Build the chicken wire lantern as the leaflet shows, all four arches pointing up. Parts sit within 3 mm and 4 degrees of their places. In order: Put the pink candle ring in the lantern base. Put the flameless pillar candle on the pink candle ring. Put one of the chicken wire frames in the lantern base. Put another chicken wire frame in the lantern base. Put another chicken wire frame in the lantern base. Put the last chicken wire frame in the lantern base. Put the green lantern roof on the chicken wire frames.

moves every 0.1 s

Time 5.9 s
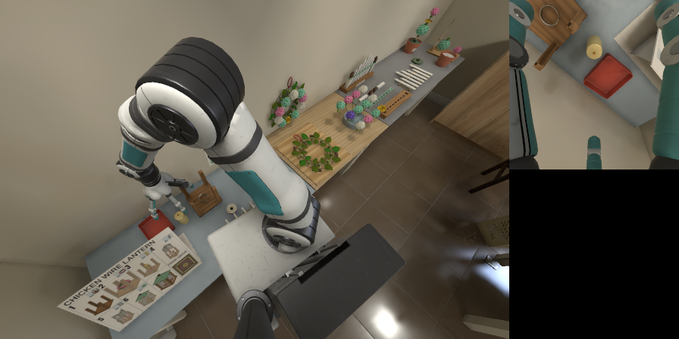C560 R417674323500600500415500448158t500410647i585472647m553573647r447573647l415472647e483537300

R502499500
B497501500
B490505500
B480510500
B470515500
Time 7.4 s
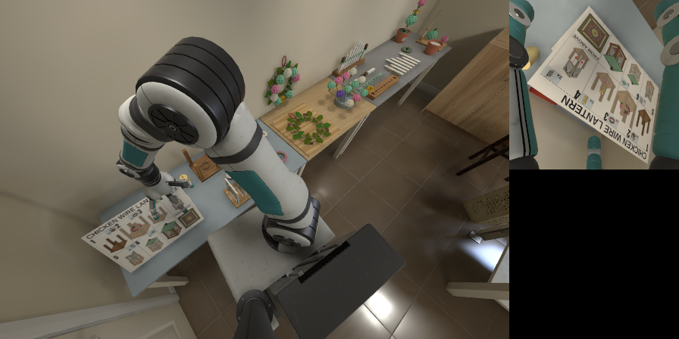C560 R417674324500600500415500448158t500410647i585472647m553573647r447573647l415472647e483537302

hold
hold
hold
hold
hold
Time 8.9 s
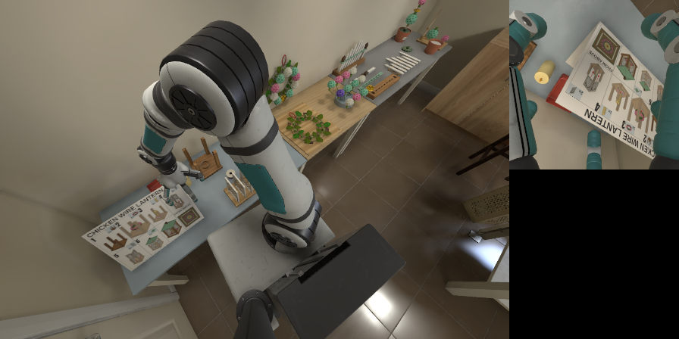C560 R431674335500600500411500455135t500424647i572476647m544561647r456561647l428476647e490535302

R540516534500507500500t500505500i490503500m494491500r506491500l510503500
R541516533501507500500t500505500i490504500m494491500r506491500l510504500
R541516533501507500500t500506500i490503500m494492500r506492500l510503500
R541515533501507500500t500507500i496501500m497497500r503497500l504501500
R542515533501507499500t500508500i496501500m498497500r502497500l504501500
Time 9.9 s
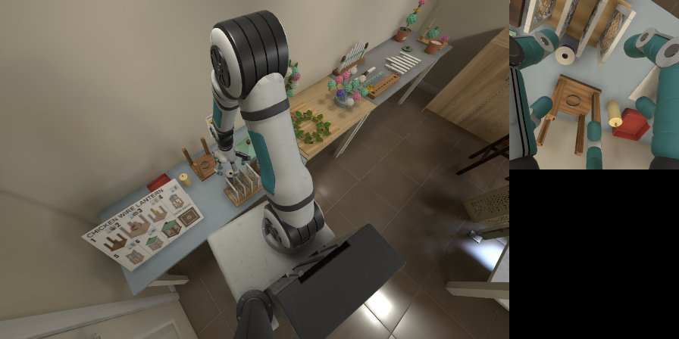C560 R473691371500600499402500481104t500437647i556482647m534547647r466547647l444482647e499540326

R541516533501507500500
R541516533501507500500
R541515534501507500500
R541515534501507499500
R540516533500507499500
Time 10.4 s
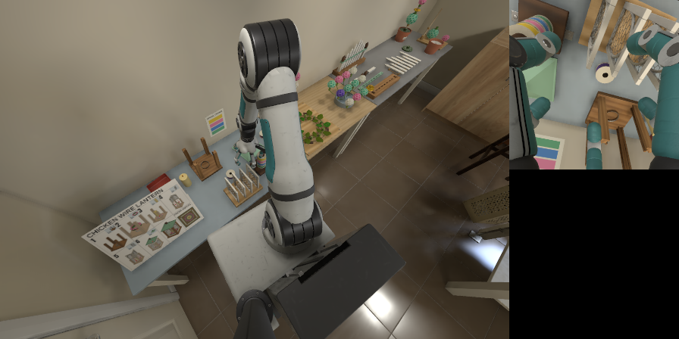C560 R495700389500600500400500494105t500439647i557482647m535549647r465549647l443482647e507548340

R540516533500507500500
R540515533501507500500
R540515533501507499500
R540515533501508499500
R540516533501508500500
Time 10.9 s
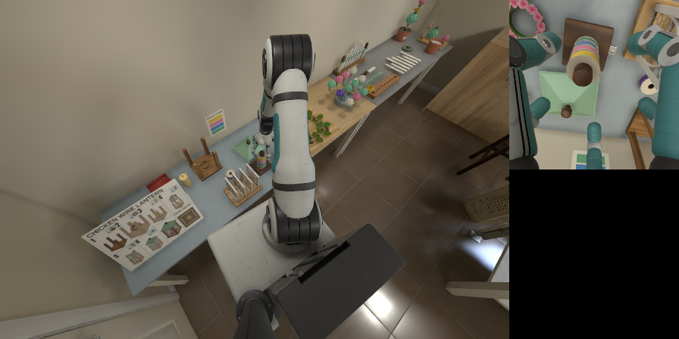C560 R516709407500600500400500508105t500439647i557482647m535549647r465549647l443482647e519558353

R540516533501507500500
R540516533500507499500
R539518532500507499500
R537522530501507500500
R532530527501506500500
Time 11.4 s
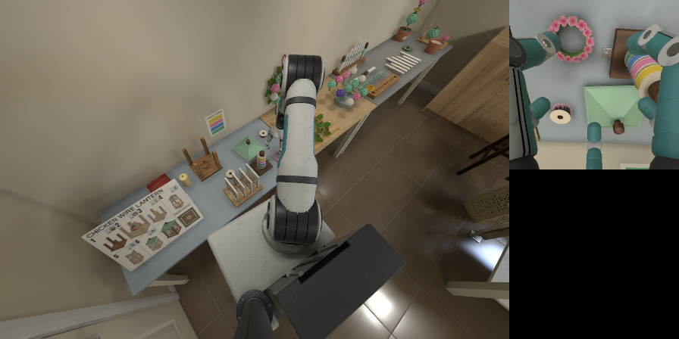C560 R537720425499600500402500521105t500439647i557482647m535549647r465549647l443482647e530574363

R527538522501505500500
R519543515501503499500
R512544510501502499500
R506536504
R502524500
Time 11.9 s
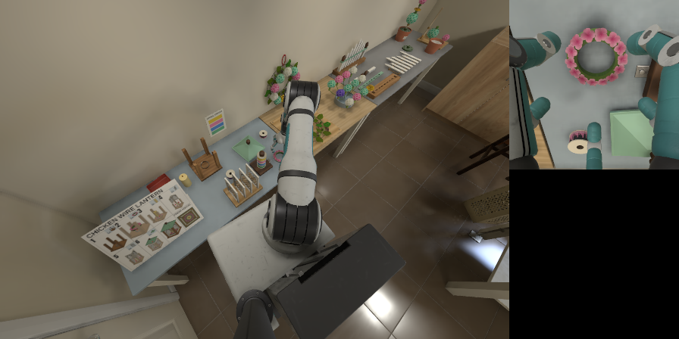C560 R545742431500600500403500525105t500439647i557482647m535549647r465549647l443482647e536597370

R499511499
hold
hold
hold
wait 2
R500498499
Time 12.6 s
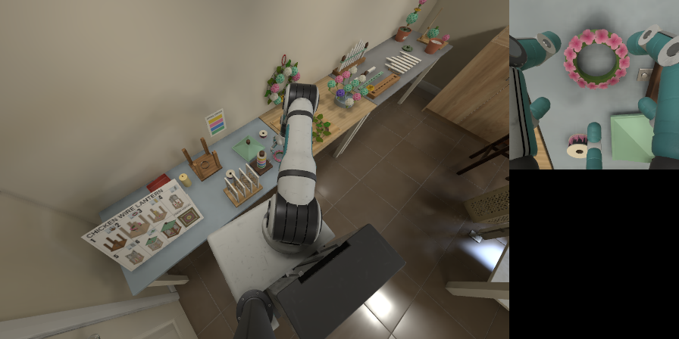C560 R544744431500600500403500525105t500439647i557482647m535549647r465549647l443482647e536599371

R500497498
hold
hold
hold
R499508499
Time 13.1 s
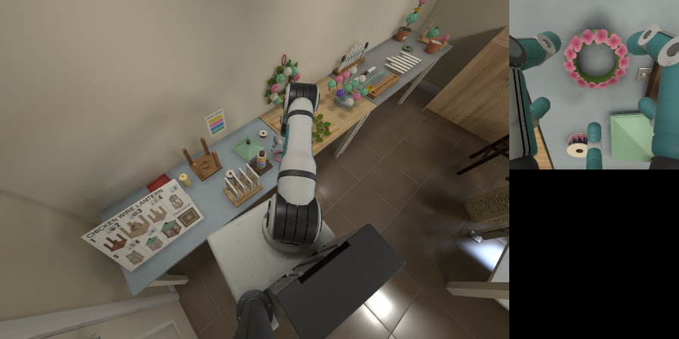C560 R544744431500600500403500525105t500439647i557482647m535549647r465549647l443482647e536599371

R499518499t500501500i499500500m499499500r501499500l501500500
R498528498t500500499i500500499m500499500r500499500l500500499
R498533498t500504500i495502500m497495500r503495500l505502500
R498531498t500501500i499500500m500499500r500499500l501500500
R499522499t500504500i496501500m498497500r502497500l504501500
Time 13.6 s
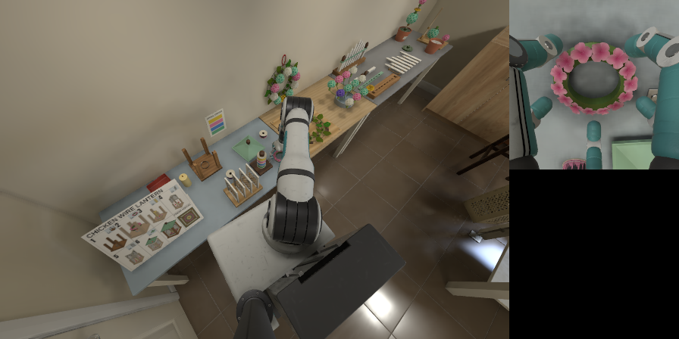C560 R544759431500600500403500525100t500441647i555482647m534546647r466546647l445482647e536612372

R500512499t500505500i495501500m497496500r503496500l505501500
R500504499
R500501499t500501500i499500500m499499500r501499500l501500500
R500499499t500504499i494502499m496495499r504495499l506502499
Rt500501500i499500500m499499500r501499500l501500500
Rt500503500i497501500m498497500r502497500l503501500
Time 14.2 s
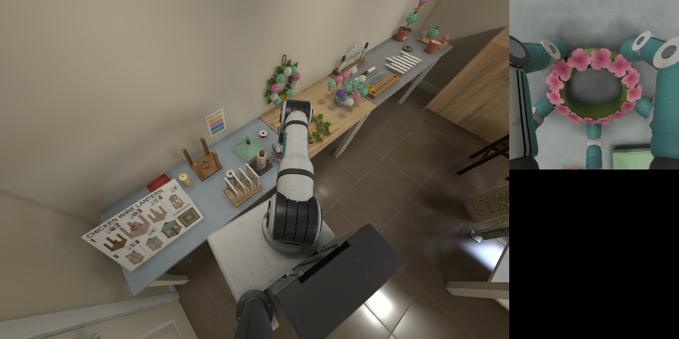C560 R544762431500600500403500525090t500446647i550484647m531542647r469542647l450484646e536615372

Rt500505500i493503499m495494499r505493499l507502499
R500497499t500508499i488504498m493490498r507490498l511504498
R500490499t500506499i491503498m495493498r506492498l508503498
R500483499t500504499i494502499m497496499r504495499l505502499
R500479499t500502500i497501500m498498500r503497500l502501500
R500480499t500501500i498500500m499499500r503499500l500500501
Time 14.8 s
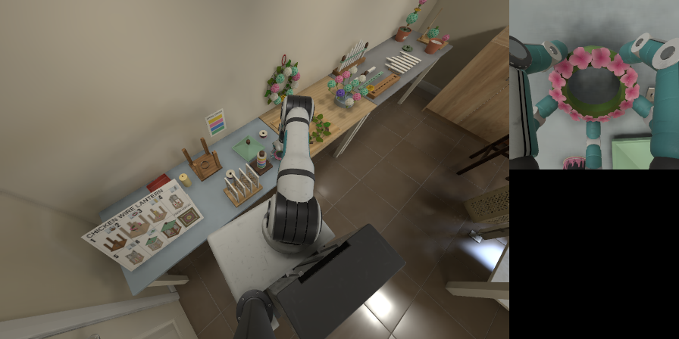C560 R544756431500600500403500525086t500447646i548485646m530540646r469541646l453485646e536610372

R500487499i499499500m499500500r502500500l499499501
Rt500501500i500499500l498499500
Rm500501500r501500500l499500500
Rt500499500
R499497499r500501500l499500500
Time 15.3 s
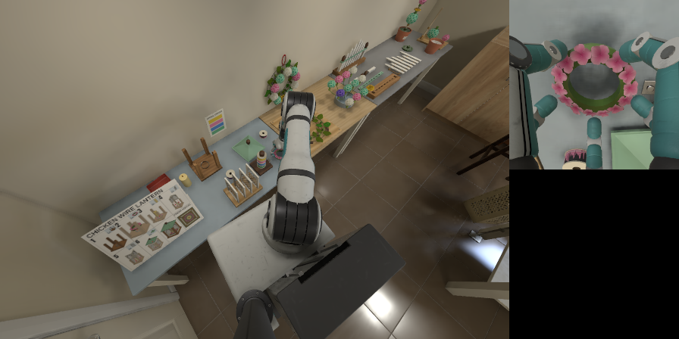C560 R544753431500600500403500525088t500447647i549484646m530541646r470541647l452484646e536607372

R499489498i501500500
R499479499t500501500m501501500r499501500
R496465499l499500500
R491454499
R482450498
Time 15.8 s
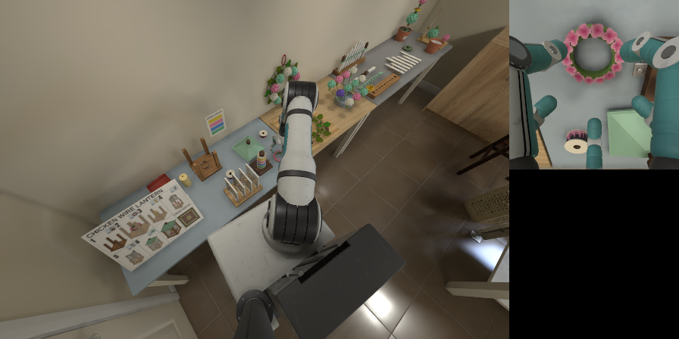C560 R542739431500600501403500525089t500447647i549484646m531542646r470542647l451484646e534594370

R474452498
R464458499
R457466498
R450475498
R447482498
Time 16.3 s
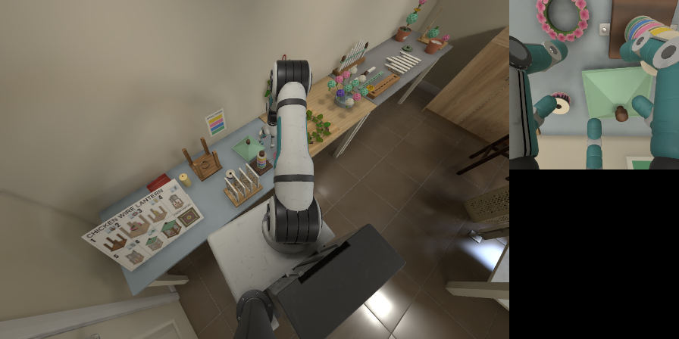C560 R522719431500600501403500525089t500447647i549484646m531542646r470542647l451484646e523578365

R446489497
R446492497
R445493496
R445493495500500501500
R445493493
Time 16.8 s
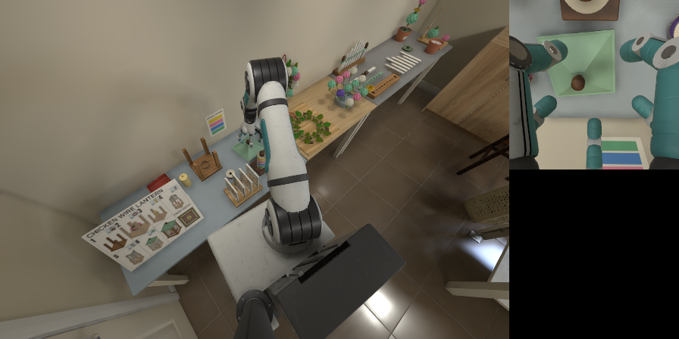C560 R492715429500600500403500525089t500447647i549484646m531542646r470542647l451484646e507576362

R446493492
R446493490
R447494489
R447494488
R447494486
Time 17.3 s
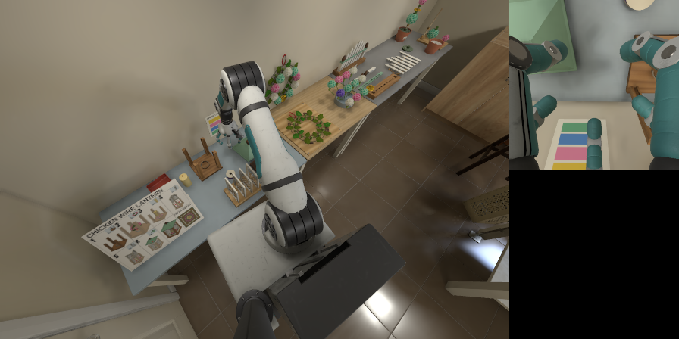C560 R463712424500600500403500525089t500447647i549484646m531542646r470542647l451484646e492577358

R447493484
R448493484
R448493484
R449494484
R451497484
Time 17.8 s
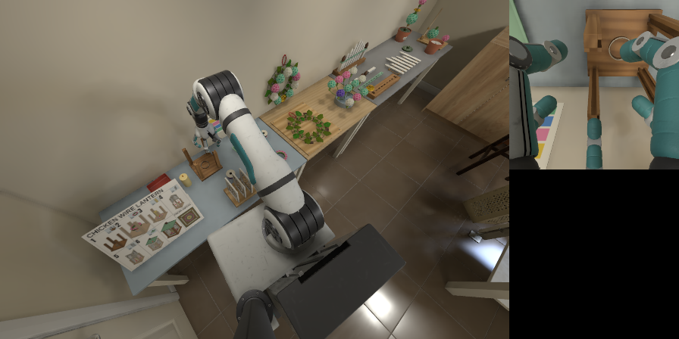C560 R434708416500600500403500525089t500447647i549484646m531542646r470542647l451484646e479580352

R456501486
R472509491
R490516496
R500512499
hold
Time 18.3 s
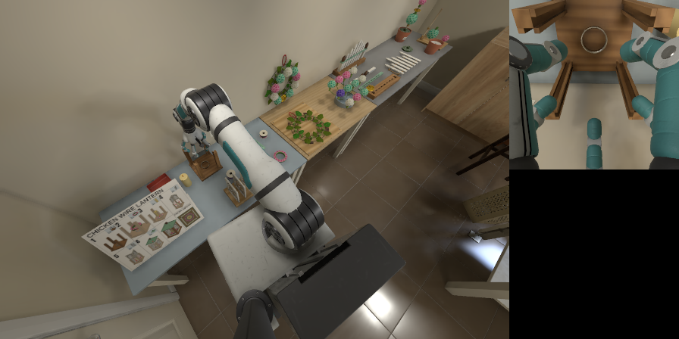C560 R421713412500600500403500525089t500447647i549484646m531542646r470542647l451484646e472587350

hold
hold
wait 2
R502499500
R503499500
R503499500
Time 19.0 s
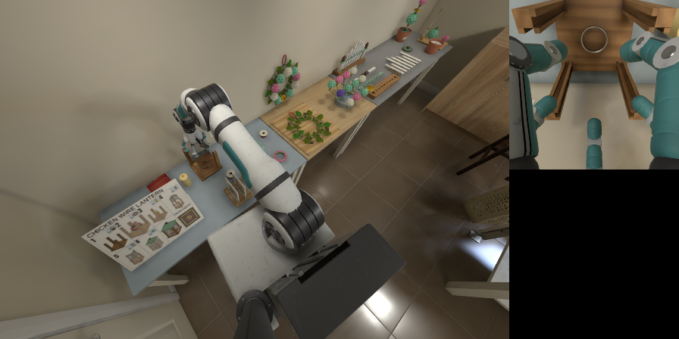C560 R422713412500600500403500525089t500447647i549484646m531542646r470542647l451484646e472587350

hold
hold
R504491500t500499500i502499500m501502500r498501500l498499500
R509483501t500495500i505498500m503504500r496504500l495498500
R525483503t500492500i508497500m505507500r495507500l492497500
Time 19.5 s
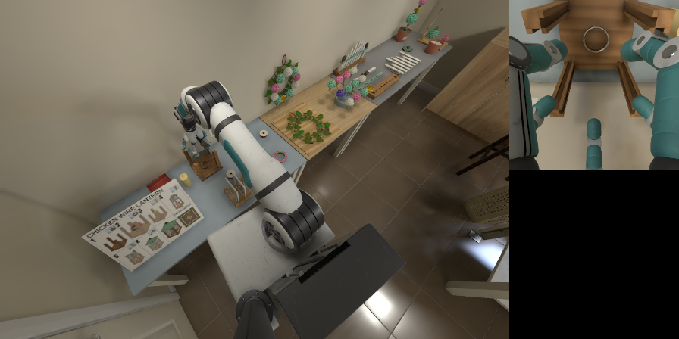C560 R423710413500600500403500525092t500446647i551483646m532544646r468543647l449484646e473584349

R541490505i507498500
R552495508
R555499508
R555501508
R555501508l499500500
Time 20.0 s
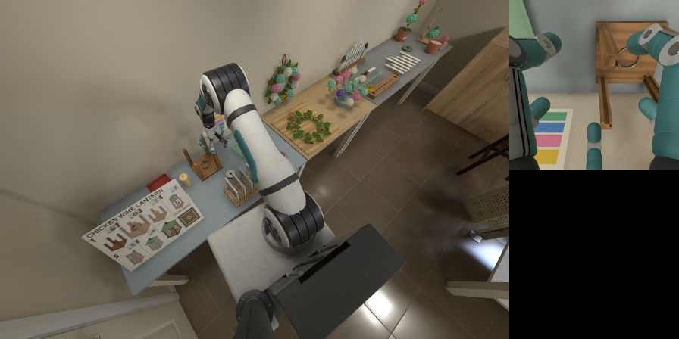C560 R448708416499600500403499525105t500440647i557481646m536549646r465549647l443481646e485574353

R555501508
R556501507
R556501507
R555501508
R554501508
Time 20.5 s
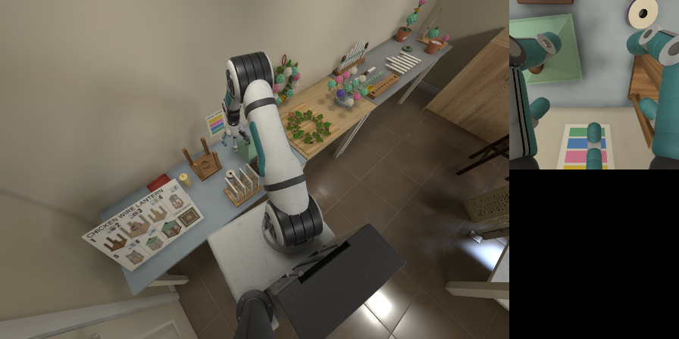C560 R478709421499600500403499525105t500439647i557481646m536549646r465549647l442481646e500570357

R555501507
R555501507
R555501507
R554501508
R554502508
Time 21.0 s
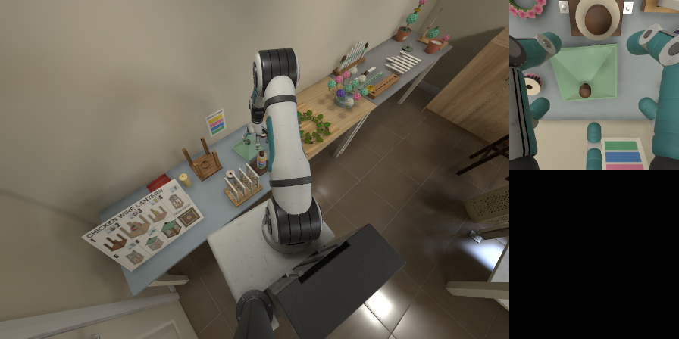C560 R507710425499600500403499525105t500439647i557481646m536549646r465549647l442481646e515569360

R554505507
R553509507
R550517506
R546525506
R539535505
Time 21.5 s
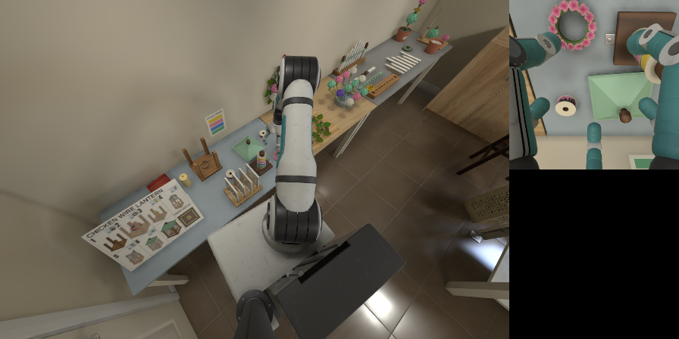C560 R534718429499600500403499525105t500439647i557481646m536549646r465549647l442481646e530577364

R530542504
R520546502
R512545501
R506536499
R501524498
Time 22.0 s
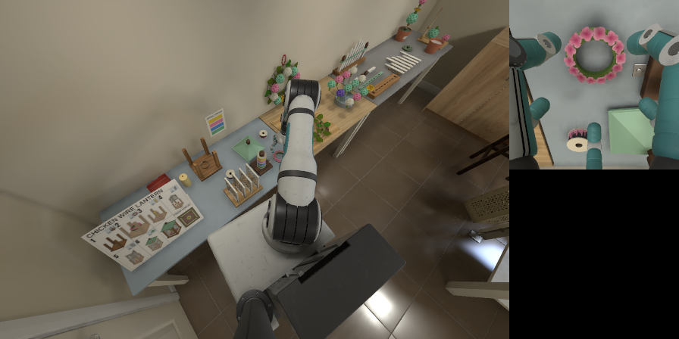C560 R544741430499600500403500525105t500439647i557481646m536549646r465549647l442481646e536596370

R499511499
R499503499
hold
hold
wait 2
R498498498
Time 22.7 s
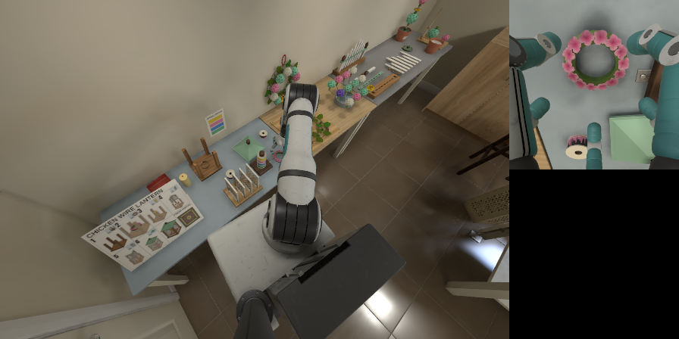C560 R544744430500600500403500525105t500439647i557481646m536549646r465549647l442481646e536599371

hold
hold
hold
R500507499
R500517499t500502500i498501500m499498500r501499500l502500500
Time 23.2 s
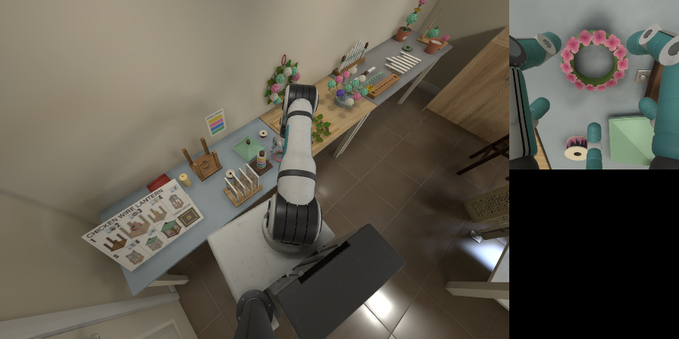C560 R544746430500600500403500525105t500439647i557481646m536549646r465549647l442481646e536600371

R500527499r501498500l502501500
R500533499t500505500i492503500m495494500r504494500l508502500
R500530499t500502500i498501500m498498500r501498500l503501500
R500521499t500503500i496501500m497497500r502497500l504501500
R500511499t500507499i491503499m495493499r505493499l508503499
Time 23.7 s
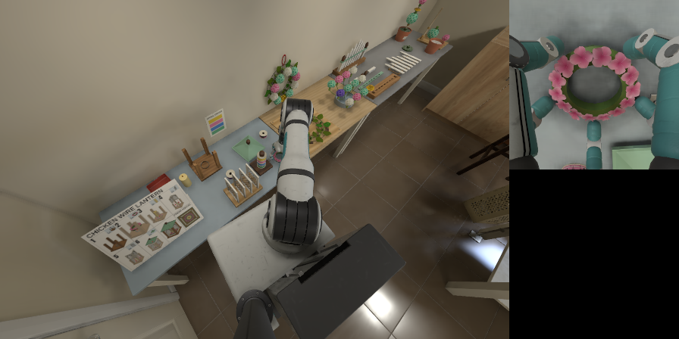C560 R544761430500600500403500525096t500444647i553483646m532545646r467545647l447483646e536614372

R499504499t500503500i498500500m499498500r502498500l502501500
Rt500503500i496501500m498496500r503497500l504501500
R500499499t500500501i502499501m501501501r500501501l498499501
Ri500500501l501500500
Rt500503500i495502500m497496500r503496500l505502500
Rt500507498i489504498m493491498r506491498l510504498
Rt500510498i486505497m491488497r509487497l513505497
R500498499r508489497
R500490499t500507499i489503498m493491498r507491498l510503498
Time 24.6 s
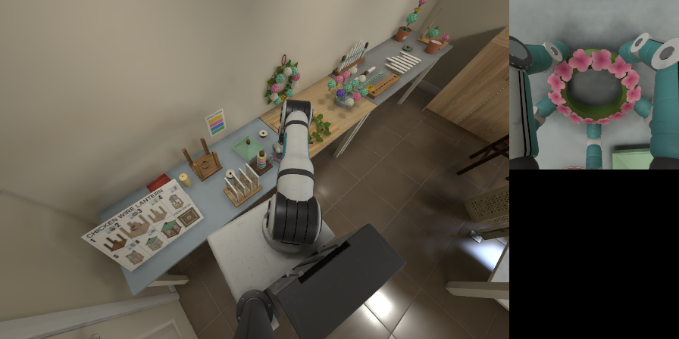C560 R544762430500600500403500525086t500449646i548485646m530541646r470541647l453485646e536615372

R500482499t500505500i492502499m495493499r506493499l507502500
R499479499t500504499i495501499m497496499r504495499l503501500
R499480499t500502500i497501500m498498500r503497500l500500501
R500487499t500501500i499501500m499499500r502498500l499500500
Rm500499500r502499500l498500500
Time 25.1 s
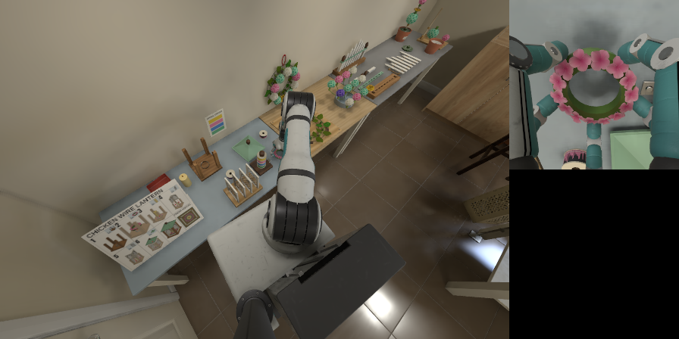C560 R544753430500600500403500525086t500448647i547484646m529540646r470541647l454485647e536607372

Rt500501500i501500500m501500500r501499500l498500500
Rt500501500r501500500l499500500
R500497499t500502500i499500500m499499500r501499500l501500500
R499489499t500504499i495501499m497496499r503496499l504501499
R498479499t500506499i492502499m495494499r505494499l506502499
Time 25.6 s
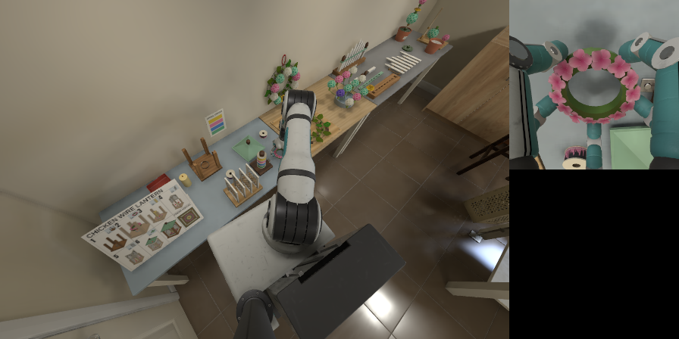C560 R544750430500600500403500525087t500448647i548484646m530541646r470542647l453485646e536605371

R495465499
R491454499t500504499i494502499m496496499r504495499
R483449499t500503500i496501500m498497500r503496500l503501500
R474452498t500502500i498500500m499499500r502498500l501500500
R464458498t500501500i499500500l499500500
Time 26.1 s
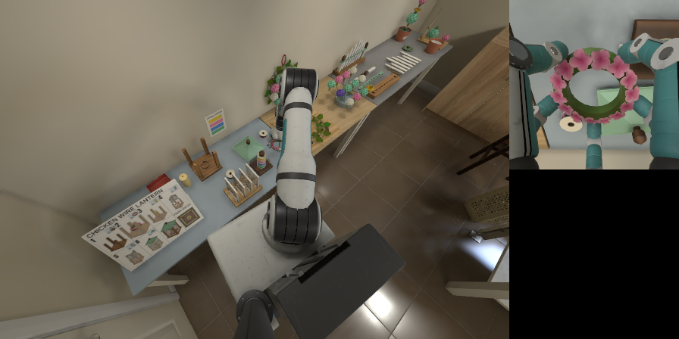C560 R534727430500600501403500525087t500448647i547484647m530541646r470542647l454485646e531585368

R457466498m499500500r501499500l499499500
R451475499t500501500i500499500m500501500l498499500
R447482499t500501500r501500500
R446488497t500502500i498500500m499499500r502498499l501501500
R445492497t500504499i495502499m497495499r504496499l504502499
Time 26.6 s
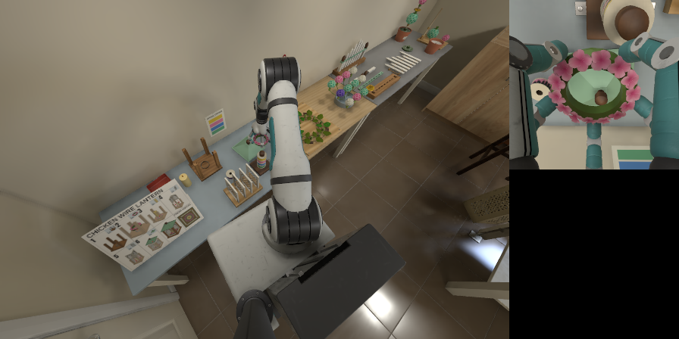C560 R507716430500600500403500525088t500448647i548484647m530542647r470542647l453485646e517576364

R445494496t500506499i492503499m495493499r505493499l507503499
R445493495r505494499l507502499
R446493493t500504499i494502499m495495499r504495499l505501499
R446493492t500503499i496501499m497497499r503496499l503500499
R446493491t500502500i498500500m498498500r502498500l501500500
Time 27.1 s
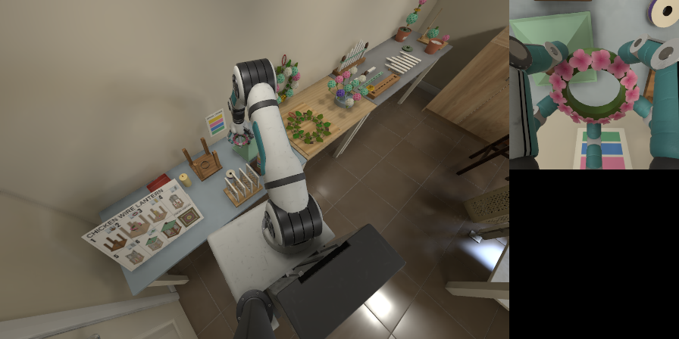C560 R478713427500600500403500525086t500448646i547484646m529540646r470541647l454485646e501576361

R446493489t500501500i499500500m499499500r502499500l499499500
R447493487
R447493486
R447493485t500503500i497500500r503497499l502501500
R448494484i496501499m498497500l503502500
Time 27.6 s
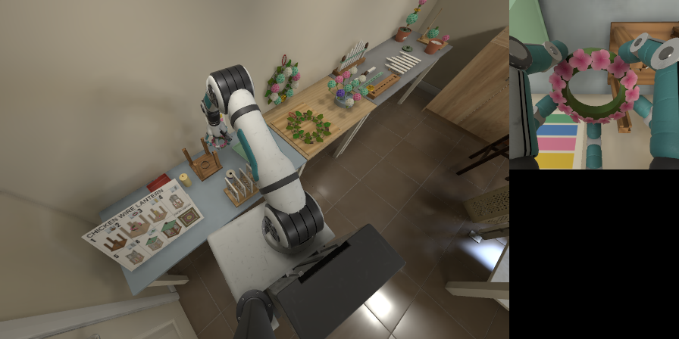C560 R448710420500600500403500525087t500448647i548484647m530541647r470541647l454485646e487577355

R448493484t500504500r503496499
R449493484t500503499r503497499
R451497484t500502500i498500500m498498500r502498500l501500500
R456502486t500501500i499500500m499499500r502499500l500499500
R472509491i500499500m499500500r501499500l499499500
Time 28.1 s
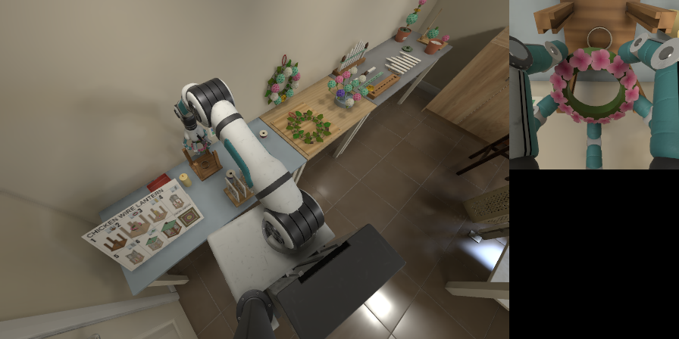C560 R422709413500600500403500525087t500448647i548484647m530541647r470542647l454485646e474583350

R490515496t500501500m500501500r501500500l498499500
R500512499l498500500
Ri498501500m499499500r502498500l500501500
Rt500504499i495502499m496496499r504495499l504502499
Rt500506499i492503499m495494499r505493499l507502499
hold
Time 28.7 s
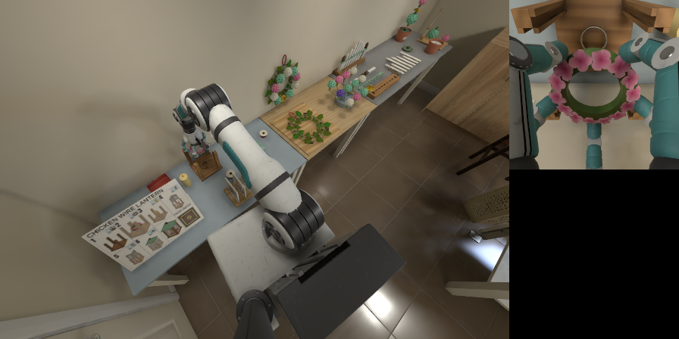C560 R421713412500600500403500525086t500449646i548484646m530541647r470541647l454485646e472587350

Rt500504499i494502499r504495499l505501499
R503499500t500503499i496501499m497496499r503496499l503501499
R503499501t500501500i498500500m499498500r502498500l501500500
Ri499500500m500499500r502499500l499500501
R502499500t500501500
R502499499t500502500i498500500m499499499l501500500
Rm498498499r503497499l502501499
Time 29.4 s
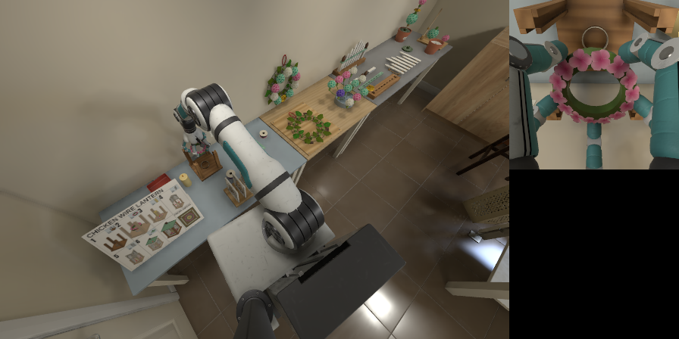C560 R422714412500600500403500525087t500448647i548484647m530541647r470542647l453485647e472587350

R501502499t500503499i497501499
R501508499
R501517499t500503500
R501527499t500503500l502500500
R501535499t500504500i496501500m497497500r503496500l503500500
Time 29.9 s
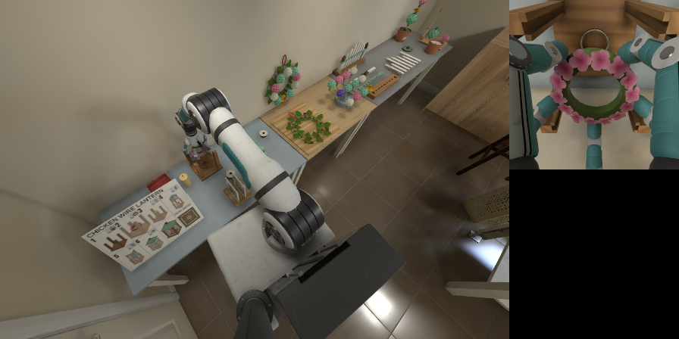C560 R422721412500600500403500525086t500448646i547484646m530541646r470541646l454485646e471592351

R501541499i497501500l502500500
R501543500t500502500m498498500r502497500l501500500
R502544499t500501500i499500500m499499500r502498500l499500500
R502541499m500500499r502499499
R501535500t500501500i500499500m500501500r501500500l498499500
